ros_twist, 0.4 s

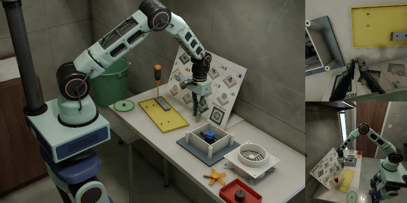R 581 -67 54, 1 0 -100, -2 100 0, 13. Base. Camera -381 -992 955, 51 67 -54, 80 -61 0

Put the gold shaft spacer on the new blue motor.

twist: {linear: {x: -0.075, y: -0.161, z: 0.113}, angular: {x: 0.00, y: 0.00, z: 0.00}}
gripper: {position: 0.000}
cmd_vel: {linear: {x: 0.000, y: 0.000}, angular: {z: 0.000}}
